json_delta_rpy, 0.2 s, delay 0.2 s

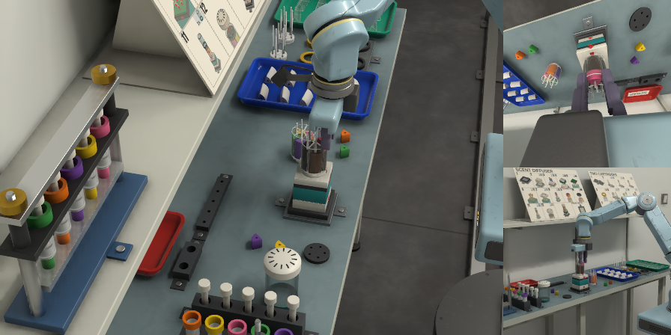R 466 282 162, 0 1 -100, 1 100 1, 20. Camera 310 1399 1001, 19 -75 -63, -97 -25 0

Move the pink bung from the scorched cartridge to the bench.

{"arm": {"position": {"x": 0.2, "y": -0.1, "z": 22.2}, "grip": 0.23}}
